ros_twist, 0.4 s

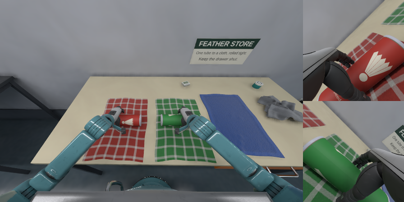R 454 -176 846, 18 0 -98, 98 -1 18, 90, tips 15 -6 124, 21 99 126, 4 99 126. L 456 184 846, 17 -1 -98, -98 1 -17, 90, tips 15 5 124, 21 -99 126, 4 -99 126. Base. Head 0 49. Camera 142 0 1372, 66 0 -75, 0 -100 0

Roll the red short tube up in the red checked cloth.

right_twist: {linear: {x: -0.031, y: 0.000, z: 0.127}, angular: {x: 0.00, y: 0.00, z: 0.00}}
right_gripper: {position: 0.081}
right_thumb: {thumb_x: 0.000, thumb_y: 0.017, thumb_z: 0.003}
right_index: {index_x: 0.000, index_y: -0.009, index_z: 0.003}
right_middle: {middle_x: 0.000, middle_y: -0.006, middle_z: 0.000}
left_twist: {linear: {x: -0.027, y: 0.001, z: 0.131}, angular: {x: 0.02, y: 0.00, z: 0.00}}
left_gripper: {position: 0.082}
left_thumb: {thumb_x: 0.000, thumb_y: -0.017, thumb_z: 0.003}
left_index: {index_x: 0.000, index_y: 0.009, index_z: 0.003}
left_middle: {middle_x: 0.000, middle_y: 0.004, middle_z: 0.000}
cmd_vel: {linear: {x: 0.000, y: 0.000}, angular: {z: 0.000}}
head: {pan: 0.00, tilt: 0.00}
